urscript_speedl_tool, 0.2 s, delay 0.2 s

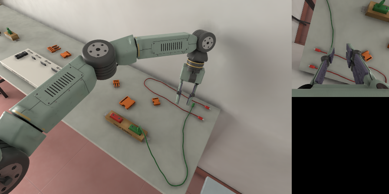R 199 531 457, -10 93 -34, -96 0 29, 34. Base. Camera 627, 5 75 66, 100 -7 0

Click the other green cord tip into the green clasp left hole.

speedl(in_tool([-0.092, -0.080, 0.068, 0.00, -0.68, 0.26]), a=5)
rq_move(183)
set_base([0.000, 0.000, 0.00])
